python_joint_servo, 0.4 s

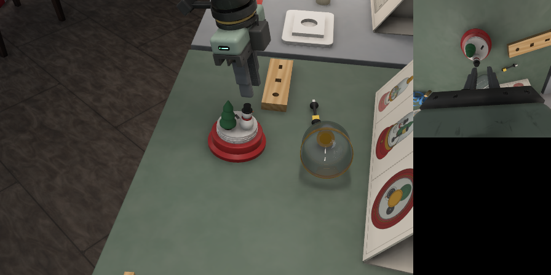R joints -68 56 -54 88 49 51 16, 565 334 132, 20 0 -98, 23 97 5, 23. Torso joints 509. Camera 643 -350 633, -17 72 -67, 98 20 -2
arm.servo_j([-1.190, 0.974, -0.946, 1.531, 0.852, 0.886, 0.283])
arm.gripper.move(0.023)
torso.move(0.509)

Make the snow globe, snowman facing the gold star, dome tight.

arm.servo_j([-0.972, 1.130, -0.886, 1.205, 1.037, 1.138, 0.711])
